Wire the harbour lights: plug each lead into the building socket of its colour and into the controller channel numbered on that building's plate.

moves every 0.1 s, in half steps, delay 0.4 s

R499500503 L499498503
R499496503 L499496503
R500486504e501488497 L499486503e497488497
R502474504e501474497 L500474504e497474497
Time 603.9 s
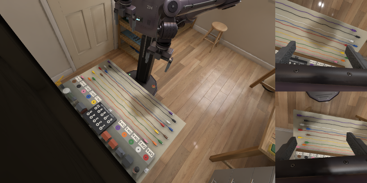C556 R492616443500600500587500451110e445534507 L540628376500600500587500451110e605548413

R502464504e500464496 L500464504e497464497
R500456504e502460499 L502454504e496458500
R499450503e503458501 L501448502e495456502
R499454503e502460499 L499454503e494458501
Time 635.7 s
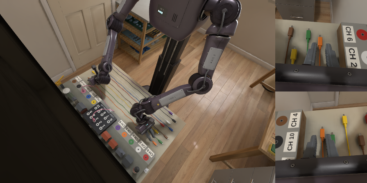C556 R430702404440564548565504576019e476618453 L544702294551564443427497431019e590618343

R499502503 L504500498
R494504507 L507504497
R488508512 L514510492
R483516516 L519516485
R482520519 L522520481
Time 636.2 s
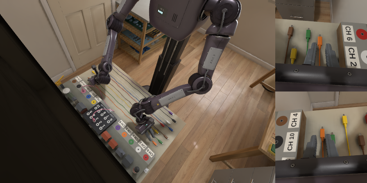C556 R430702404440564548565505576019e476618453 L544703294551564443427497431019e590618343

R482522519 L520520482
R487520515 L515520489
R494516507 L509516496
R497510503 L504510498
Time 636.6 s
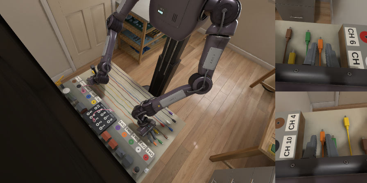C556 R427705407440564548565504575019e476618453 L547706291551564443427497431019e590618343

R500506504 L503506501
hold
hold
hold
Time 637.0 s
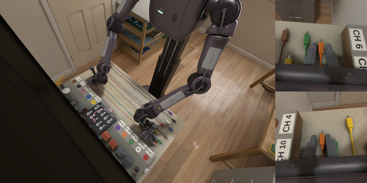C556 R424710409440564548565505576019e476618451 L550710289551564443427497431019e589618344

R503502501501500497481 L501502502500500500481
hold
hold
hold
R501502502498500501500
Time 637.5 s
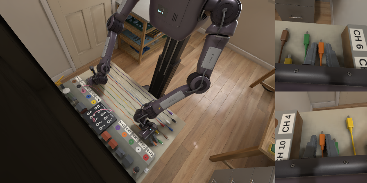C556 R424710409440564548565505575019e477618450 L550710289551564443427497431019e588618344

hold
hold
hold
R502496499 L498498501
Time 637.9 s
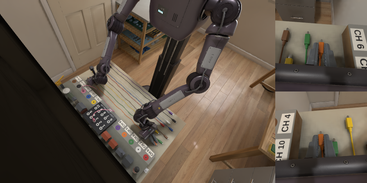C556 R424710409441564549566504575011e477618450 L550710289552563443428497431011e587618344

R505488498 L497488503499502503500
R515466489495502498500 L493466510497500508500
R528442479485502496500 L488440517496500515500
R541420464471504493500 L478420525493500529500
R549406449457506493500 L468406532489498544500
R545402429447510495500 L456400529488498556500
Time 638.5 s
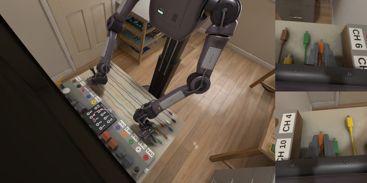C556 R424709409440564548566504575011e476618451 L549709289551564442427496432011e589618343

R537404413440512499500 L447402524488498560500
R528412397439514501500 L438412517489498562500
R521424392440518503500 L433424513491498563500
R520446388439522506500 L431446512497496565500
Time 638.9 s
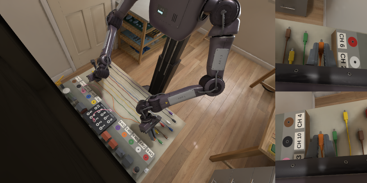C556 R432693400445576535568517571011e475618465 L544693294536571439430477432011e605615340

R520470388441524505500 L431470513501494565500
R520486390443526500500 L434488514506492563500
R520496390444528497500 L433496513515490561500
R518504393444530492500e536510433 L435504512524488557500
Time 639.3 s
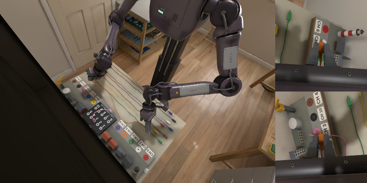C556 R439674378447585503575545549011e477620467 L531673298502574433451442434011e617608336

R513508398447530484500e553516432 L439512510534488551500
R504518411450528477500 L447524504544488544500
R493526426453526469500 L457538497550490539500
R489534452456520461500 L472550495554490533500e458532539
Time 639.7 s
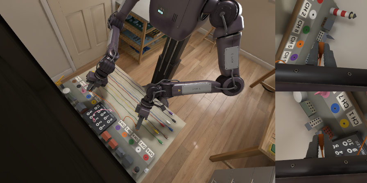C556 R443670353444580478581559508011e477619456 L515670300470571437488431428011e620610339

R489538476461516456500 L486554498555492525500
R493538494469512461500 L494550501546494519500
R501536502477506469500 L498546505537496514500
R502528505486504480500 L500536504523498507500
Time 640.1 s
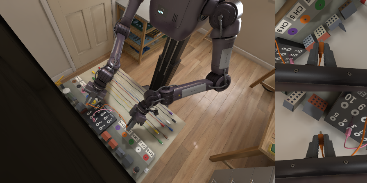C556 R444673332451577460587540470011e490623443 L503675300450574456516458411011e616621352

R502518504494502492500 L502526504510500502500
L501512502
L501502502
R500500504
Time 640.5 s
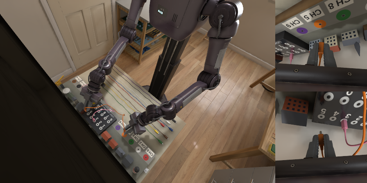C556 R442681328468577445589505456011e499625440 L501687299439577480525495403011e608624355

R500500504
hold
hold
hold
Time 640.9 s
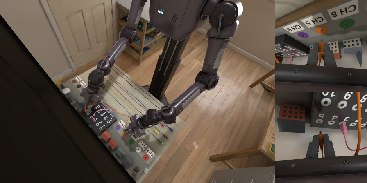C556 R442683328471577443589500455011e500625439 L501691300438577484525500403011e606624355

hold
R500498504
R498498505
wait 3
R501502502 L501502502
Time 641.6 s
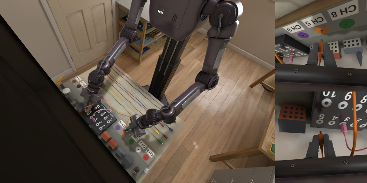C556 R442684329471577443589501455011e499625440 L501691300439577484525500403011e606624355

R501506502 L501506502
R502512504 L499512503
R500516504 L500518504
R499520503 L500520504
R499520503 L501520502
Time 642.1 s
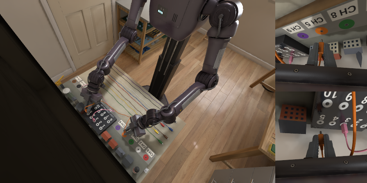C556 R442684329471577443589501455011e499625439 L501691299439577484525500403011e606624355

R501514502 L501514502
R502510504499500498500 L501508502
R502508504 L502506504
R502510505 L504512505
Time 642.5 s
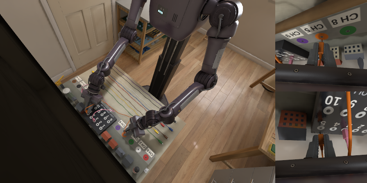C556 R442689329471577443589501455011e499624439 L501696300439577484525500403011e605624355

R503520507504500498500 L507522506500500496500
R505530511507500497500 L511534504503500492500
R505536515509500496500 L516540506504500489500
R508540518511500495500 L519542507503500488500
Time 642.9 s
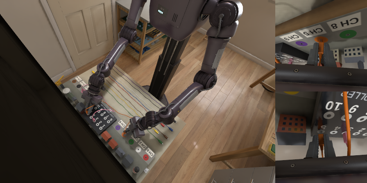C556 R442691329471577442589500455011e499624438 L501697299438577484525499403011e604624355

R509544520 L521546508
R510550522513500494500 L523550507504500485500
R510550522515500493500
hold
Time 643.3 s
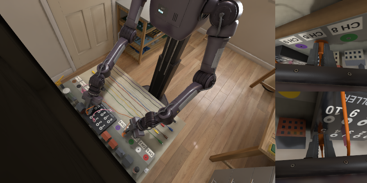C556 R442693329471577442589500455011e498623436 L501699300438577484525499403011e602624355

hold
R509544520513500494500 L520544506505500487500
R507538516511500495500 L519538507504500489500
R506524513507500497500 L511524506503500492500
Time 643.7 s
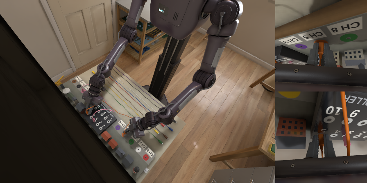C556 R442693329471576442589500455011e497622435 L501699300438577484525499403011e601624354

R503510507504500498500 L506510504502498495500
R502502505502500499500 L503504503501498497500
R502496504 L503498503500500500500
R502494504 L503496503
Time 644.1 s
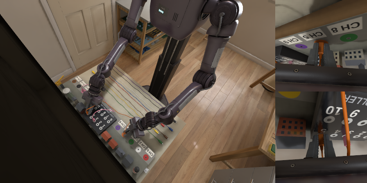C556 R442693329471576442589500455011e498623436 L501700300438577484525499403011e602624354

hold
hold
R502494504498500501500
R502494504498500501510 L502496504500500500510
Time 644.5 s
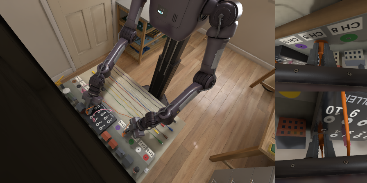C556 R442693329471577443589500455011e498624437 L501700300438577484525500403011e603625355

R502494504498500501508 L502496504500500500508
hold
hold
hold
hold
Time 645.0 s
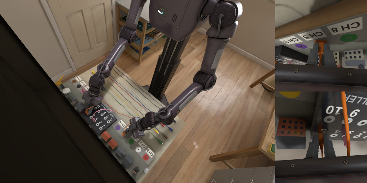C556 R442693329471577443589500455011e499624438 L501699300438577484525500403011e604624355

hold
R501500506 L501496502
R501492508 L505492502
R507482515 L515480504
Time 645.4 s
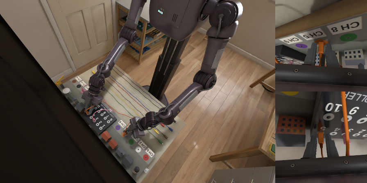C556 R442692328471576442589500455019e499624438 L501699300438577484525500403019e604624355

R510470522 L521464508
R512456527503500503500 L525448511495500498500
R509450529506500508500 L526438508489500496500
R504450538515498518500 L530436504479502492500
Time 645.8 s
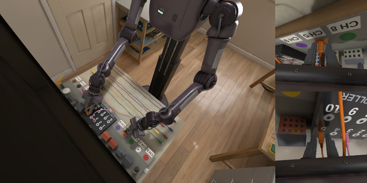C556 R442691329471577442589500455019e499624439 L502698300438577484525500403019e604624355

R497456552525496526500 L533438500465504485500
R494460569535492533500 L543440498454506477500
R493466587543488538500 L554446498449508470500
R491474596548486533500 L560458497449508466500
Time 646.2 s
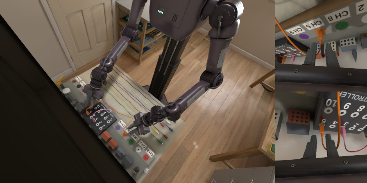C556 R445681335468577445589506455019e502627446 L508686301440577479525493403019e613623357

R490482603552482527500 L562472496453508460500
R488490604557480520500 L564484495461508452500
R485498603559480513500 L566494495466506445500
R487506602560478506500 L567506494477506440500
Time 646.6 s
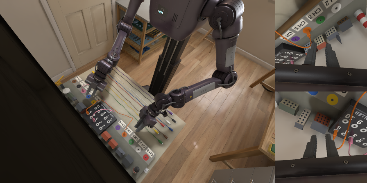C556 R444673351451580465586540469019e492626457 L518674300453576455515457411019e627618355

R490516603561478499500 L567516494487504438500
R490534603561480494500 L566532495496502438500
R489548602560480493500 L564546495504502437500
R490560590559480491500 L556560499509502437500
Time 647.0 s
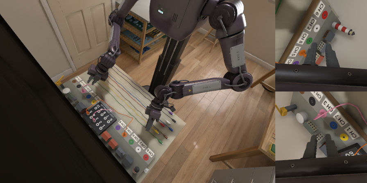C556 R441671374443582491582557503019e477620468 L533671299479574436487433427019e631607343

R493566578559480489500 L548566498511502438500
R495568553557480490500 L532568499516504438500
R498568529556480492500 L519568498517504440500
R501560513550480495500 L507562501516506447500
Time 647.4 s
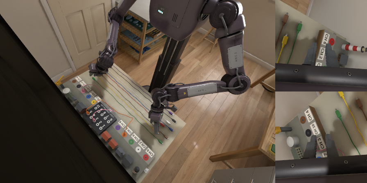C556 R439680396446582520580543541019e475618473 L547680297514575436455447428019e626607338

R501550502542484496500 L501552502515506456500
R501534502528490498500 L501534502511504471500
R502518504513494501500 L503518503504502485500
R502508504 L503506503500502496500
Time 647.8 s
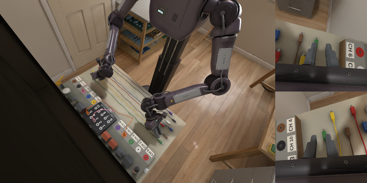C556 R438695406446570546574514566019e476619465 L553695297546568443435482426019e610615341

L503500503
hold
R501498502 L501500502
hold
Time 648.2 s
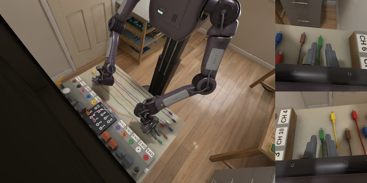C556 R438702406443561554569500573019e479619453 L553702297558561446431500427019e596618344

hold
R498500505 L504500498
R495504509 L507502497
R491510513 L513508490
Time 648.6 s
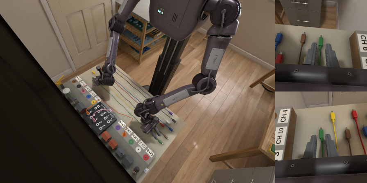C556 R438702406443562554569500573019e479619452 L553703297557561445431500428019e596618344

R485516516 L519516485
R481520517 L520520482500498500500
R482522519 L519522485
R489522514 L515520489500500500500
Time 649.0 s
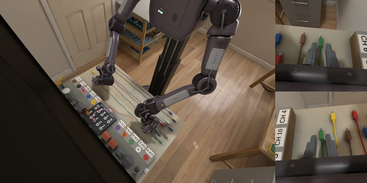C556 R437703407443562554569500572019e479619452 L554703296557561445431500428019e596618344

R493518510 L509518496
R498510505 L504512498
R501504502 L503504501
hold
